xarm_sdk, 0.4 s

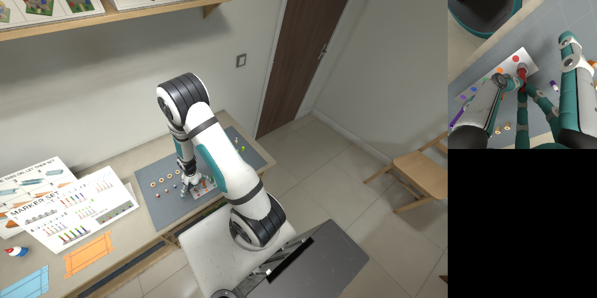R 441 61 109, 0 0 -100, 100 0 0, 7, tips 0 -11 145, 89 -29 146, 7 9 146, -7 10 146, -88 -29 145. Base. Camera 4 147 1000, 50 -33 -80, -55 -84 0
arm.set_servo_cartesian([441.3, 60.6, 109.3, -179.8, 0.0, 90.0])
arm.set_gripper_position(37)
arm.move_thumb(0.0, -11.1, 144.9)
arm.move_index(88.9, -29.0, 146.1)
arm.move_middle(6.9, 8.8, 145.6)
arm.move_ring(-6.9, 9.7, 146.3)
arm.move_little(-88.4, -28.9, 145.2)
base.move(0.0, 0.0, 0.0)

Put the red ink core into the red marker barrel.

arm.set_servo_cartesian([450.4, 40.4, 129.3, -179.8, -0.1, 90.0])
arm.set_gripper_position(176)
arm.move_thumb(0.0, -24.9, 146.1)
arm.move_index(103.6, -33.2, 137.2)
arm.move_middle(14.0, 19.6, 146.0)
arm.move_ring(-14.0, 19.5, 145.6)
arm.move_little(-102.3, -33.2, 137.4)
base.move(-0.2, 0.2, 0.0)
